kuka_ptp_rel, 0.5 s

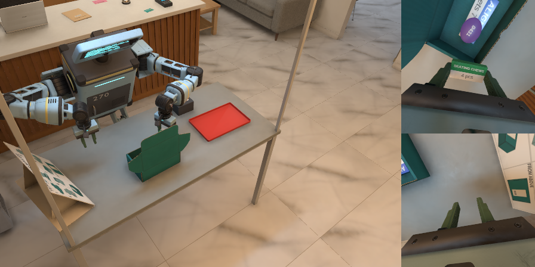R joints 149 54 -120 131 -76 76 -108, 372 -232 1004, 0 1 -100, -3 -100 -1, 40. L joints 110 37 -84 106 88 -94 0, 477 148 964, 0 -1 -100, -94 -34 0, 73. Torso joints 430. Base. Camera 1581 -467 2178, -57 44 -70, 58 81 4

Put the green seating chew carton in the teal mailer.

R: PTP_REL {A1 0.07, A2 -0.07, A3 0.06, A4 0.01, A5 0.07, A6 0.03, A7 0.07}
L: PTP_REL {A1 0.34, A2 -20.89, A3 -1.54, A4 -17.02, A5 -1.45, A6 0.96, A7 -11.51}
L: GRIP(69.7)
